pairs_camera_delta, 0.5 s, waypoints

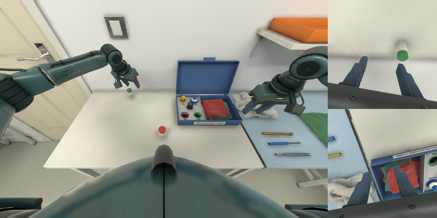R 349 7 435, -1 56 83, -100 -1 -1, 44. L -173 -134 612, 12 33 93, -96 -20 19, 56. Base. Head 0 48. Camera 490, 0 -67 -74

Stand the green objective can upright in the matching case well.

R: position x=+0 y=+0 z=+0 | L: position x=-47 y=-4 z=+23 rotation rx=+0.0 ry=-0.8 rz=-0.1 grip=+2 | base forward=+0 left=+0 turn_left=+0.0 | head pan=-0.1 tilt=-0.1
